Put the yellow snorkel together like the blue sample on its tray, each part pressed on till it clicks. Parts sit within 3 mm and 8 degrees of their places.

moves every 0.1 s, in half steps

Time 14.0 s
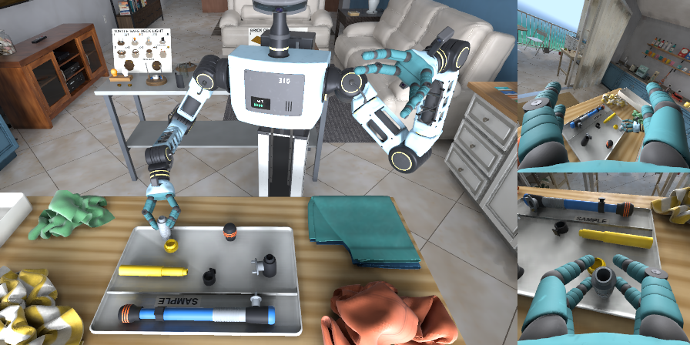C539 R424674410513558419401500484021t519482631i519519631m481522632r481479632e422651530 L562560394419507442444461573112t519566631i519434631m481434631r481566631e611632436

Rt500501500i500497499m500496499r500504499
Rt500501498i500494497m500490496r500510496
Rt500503497i500491495m500484493r500516493
Rt500506497i500490495m500483493r500517493
hold
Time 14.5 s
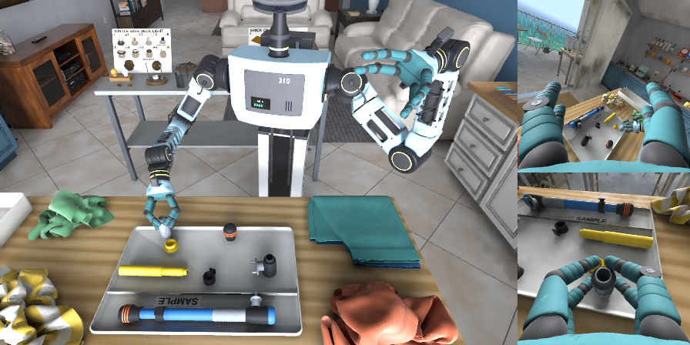C539 R424674410513558419401500484003t519488628i519507627m481520631r481479631e422651530 L562560394419507442444461573112t519566631i519434631m481434631r481566631e611632436

Rt500502499i500497498
hold
hold
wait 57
R502492500500498498500e501504494
R507482498
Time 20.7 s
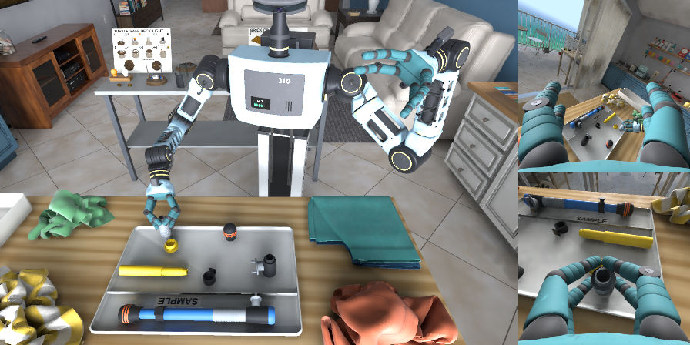C539 R425674410513558419401500484000t519489627i519505625m481520631r481479631e422651530 L562560394419507442444461573112t519566631i519434631m481434631r481566631e611632436

R520466493500494500500
R538452487502490500500
R561440478502484500500
R579434470504478501500
R593432463504474501500
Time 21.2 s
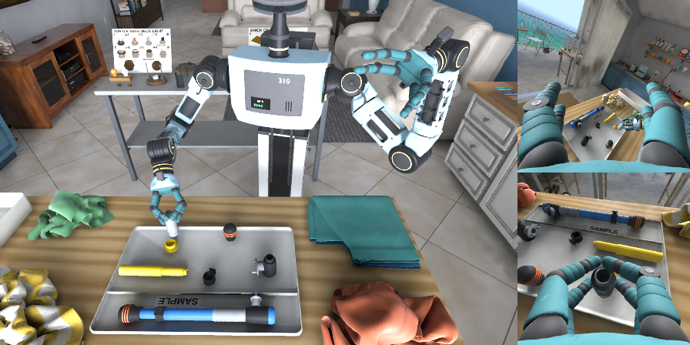C539 R434665406519559422403501476000t519489627i519505625m481520631r481479631e420652523 L562560394419507442444461573112t519566631i519434631m481434631r481566631e611632436

R600434461504472501500e493504410
R607442458502472500500e505506404
R611450457502470500500e516506401
R616460456500470500500e522504400
R618468455500470498500e530502402
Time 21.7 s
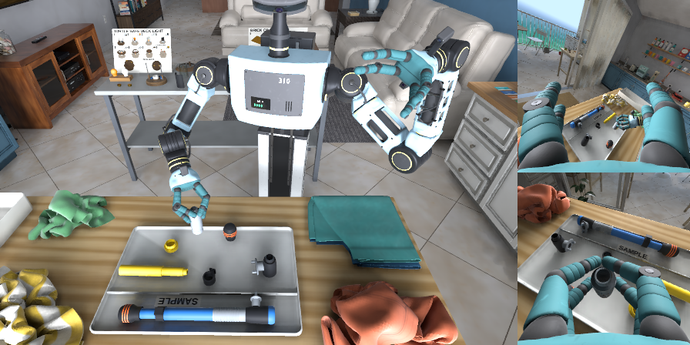C539 R457653397534561428410500457000t519489627i519505625m481520631r481479631e421653503 L562560394419507442444461573112t519566631i519434631m481434631r481566631e611632436

R618474455500470498500e538500404
R621476454500470498500e544494406
R621476454498470500500e549490409
R621476454499472498500e553486412
R620478455499472498500e556482415
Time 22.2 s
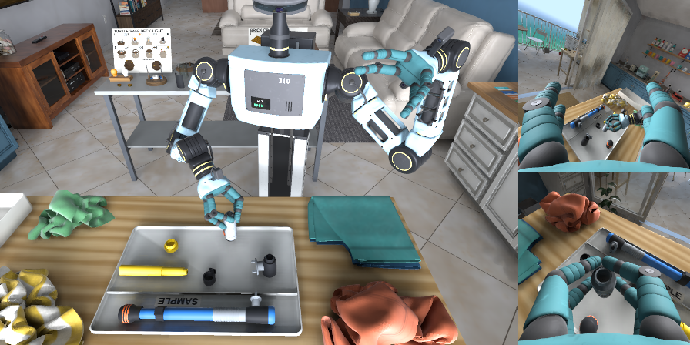C539 R482648387548561437421501439000t519489627i519505625m481520631r481479631e430651484 L562560394419507442444461573112t519566631i519434631m481434631r481566631e611632436

R618480455497472497500e557478419
R607492460497470497500e554478433
R591510467497472497500
R563530477497474497500
R539544485497478497500
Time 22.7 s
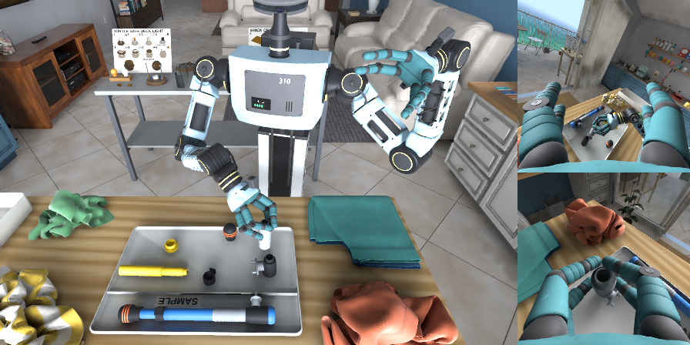C539 R504648379561560448435501424000t519489627i519505625m481520631r481479631e440647470 L562560394419507442444461573112t519566631i519434631m481434631r481566631e611632436

R518544494497482495500
R506534499497488497500
R501520502499494498500
R500508502
hold
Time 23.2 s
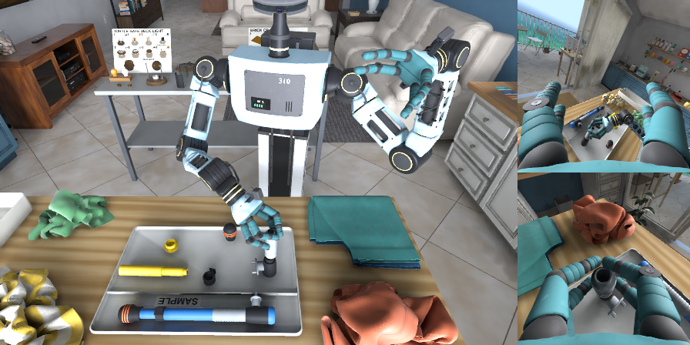C539 R507655378566558453441501419000t519489627i519505625m481520631r481479631e441648470 L562560394419507442444461573112t519566631i519434631m481434631r481566631e611632436

hold
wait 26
R498502501
R496506501
R496510501
R495514503501500502500
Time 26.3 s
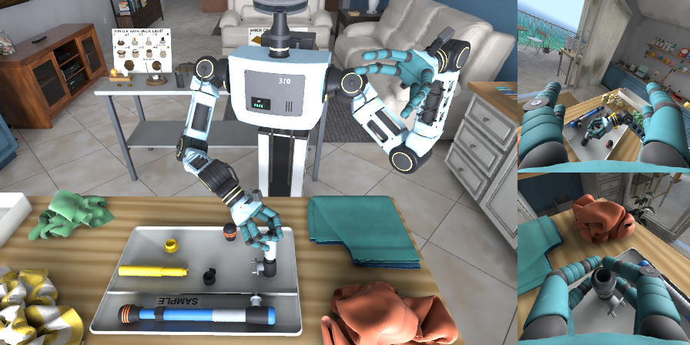C539 R506656377566558453441501419000t519489627i519505625m481520631r481479631e441648471 L562560394419507442444461573112t519566631i519434631m481434631r481566631e611632436

R497514503
R497516503
R498518501
R498520501
R500518502
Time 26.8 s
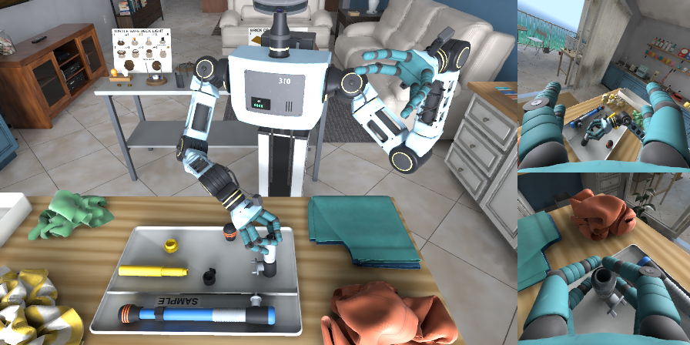C539 R506660377566559453441501419000t519489627i519505625m481520631r481479631e441648471 L562560394419507442444461573112t519566631i519434631m481434631r481566631e611632436

R499514504
R499512504
R497510503500500500500
hold
hold
hold
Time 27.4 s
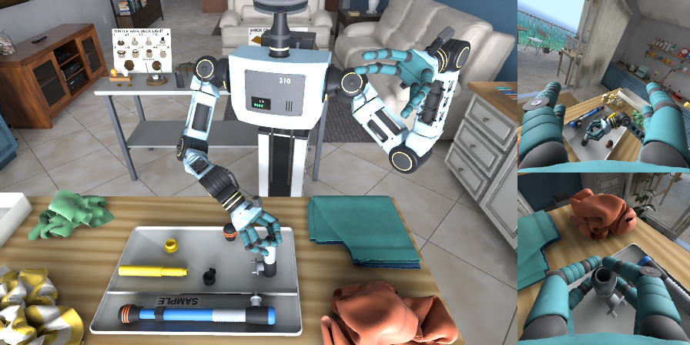C539 R506661378566558453441501419000t519489627i519506625m481520631r481480631e441649472 L562560394419507442444461573112t519566631i519434631m481434631r481566631e611632436

R500502502
R500496502e506500499
R500488502e507500498
R499484504
R499484504
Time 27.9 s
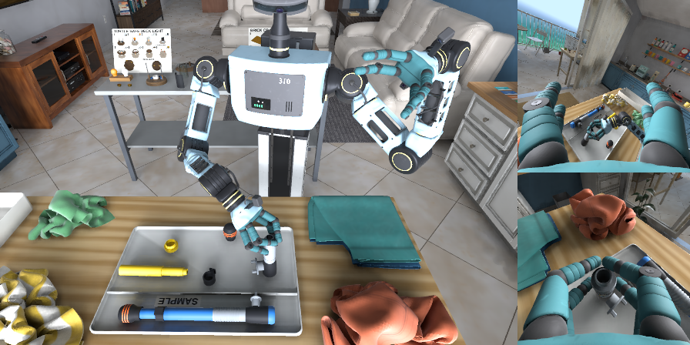C539 R506659377566559453441501419000t519489627i519506625m481520631r481480631e442649471 L562560394419507442444461573112t519566631i519434631m481434631r481566631e611632436

hold
hold
hold
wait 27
R497492503
R491484504500502500500
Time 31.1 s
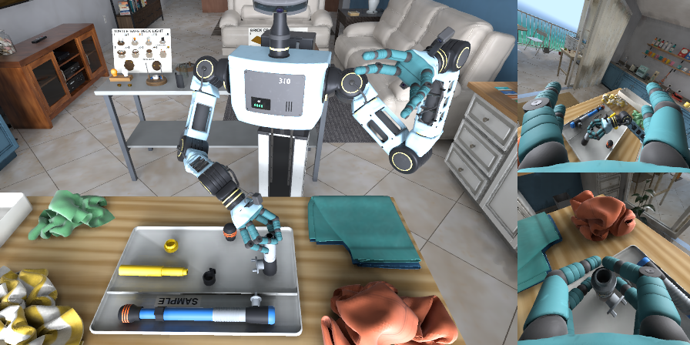C539 R506658378566559453441501419000t519489627i519506625m481520631r481480631e442648471 L562560394419507442444461573112t519566631i519434631m481434631r481566631e611632436

R475474510500506500500
R455468516502510500500
R426466525501516502500
R404468530501520502500e452506538
R389474534501524502500e447508549
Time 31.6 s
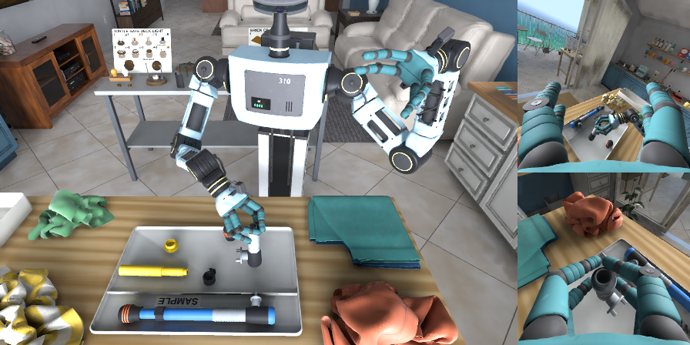C539 R493652381560560447433501425000t519489627i519506625m481520631r481480631e435649475 L562560394419507442444461573112t519566631i519434631m481434631r481566631e611632436

R380478536501526502500e445508555
R377486538503528503500e444504558
R375490539503528503500e445502563
R375494539502528500500e449500566
R375496539502528500500e453498567
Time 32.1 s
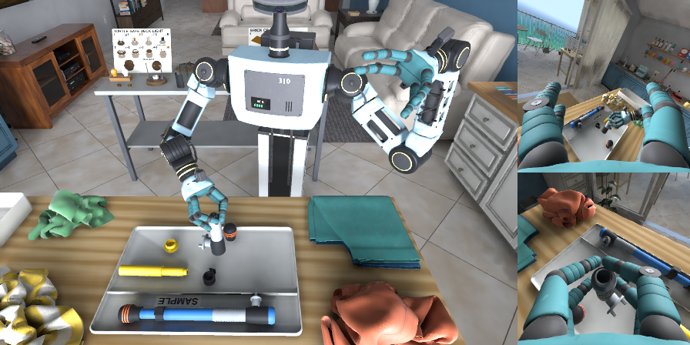C539 R467649389548561437420501440000t519489627i519506625m481520631r481480631e423650488 L562560394419507442444461573112t519566631i519434631m481434631r481566631e611632436

R375496539500528500500e457494568
R375496537500528502500e460492569
R375498537500528502500e465490568
R380500536500528502500e470490565
R395504534500526500500e480492557
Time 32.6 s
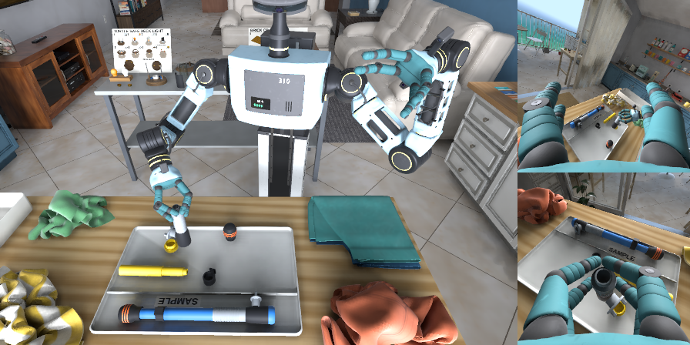C539 R441649396534561428409501458000t519489627i519506625m481520631r481480631e415649503 L562560394419507442444461573112t519566631i519434631m481434631r481566631e611632436

R413506526498524500500
R442510519500518500500
R467510510500514502500
R486506507
hold
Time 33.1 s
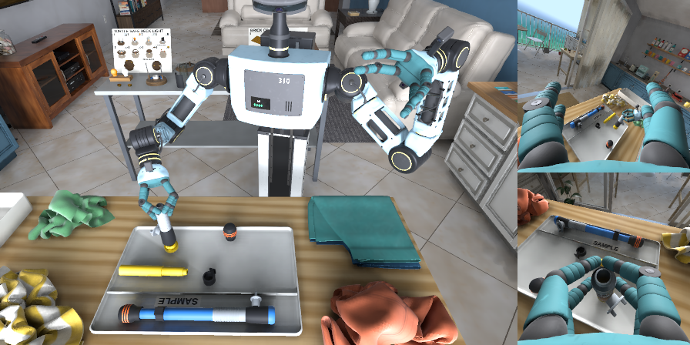C539 R431651399526561425405500468000t519489627i519506625m481520631r481480631e414648510 L562560394419507442444461573112t519566631i519434631m481434631r481566631e611632436

hold
R500500502
hold
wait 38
R500502502
R499506504499500498500
